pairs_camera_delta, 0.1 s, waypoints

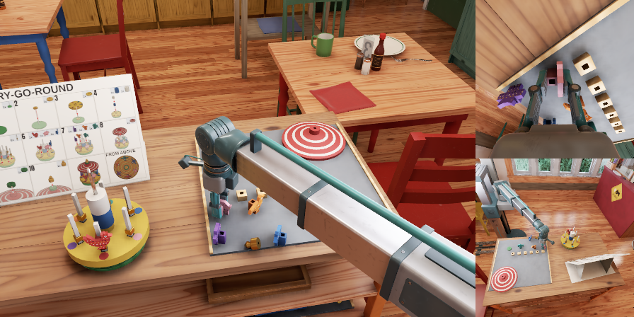R -46 126 1061, 1 78 63, 40 -58 71, 24. Base. Camera 1649, -1 -78 -63

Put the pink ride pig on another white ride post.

position x=-1 y=-15 z=-12 rotation rx=+0.0 ry=-0.5 rz=-0.6 grip=-10 | base forward=+1 left=+0 turn_left=+0.0
